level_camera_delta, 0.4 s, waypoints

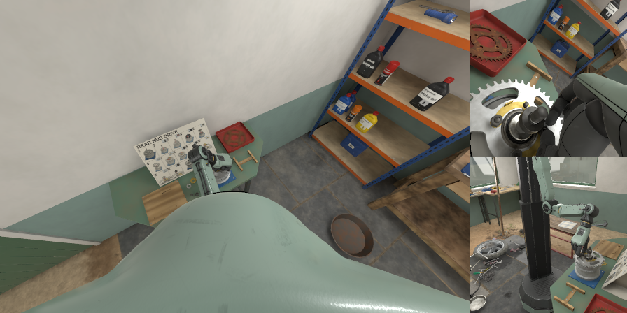R -77 846 446, -8 100 -4, 90 9 43, 2, tips 22 40 129, 25 69 131, 8 53 77, -13 50 70. Base. Head -3 58. Camera 992, 0 85 53, 100 0 0

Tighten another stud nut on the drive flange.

R500504502500431501503t500500500i499504500m500499511r500499509 B500500501
